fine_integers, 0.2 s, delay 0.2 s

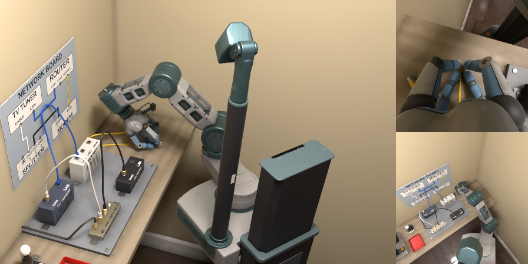R 474 96 27, -32 -52 -80, -30 85 -44, 18, tips 0 -19 158, 19 0 158, 0 19 157, -18 0 157. Base. Camera -910 912 1312, 64 -47 -61, -55 -83 7
47401,9641,2677,2939,-26381,7096,1843,0,-1856,15766,1859,0,15750,0,1888,15730,-1844,0,15727,0,0,0

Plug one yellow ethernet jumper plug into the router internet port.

42629,8314,2491,791,-26205,6524,1891,0,-1922,15697,1839,0,15737,0,1914,15760,-2327,0,15973,-5,0,-1
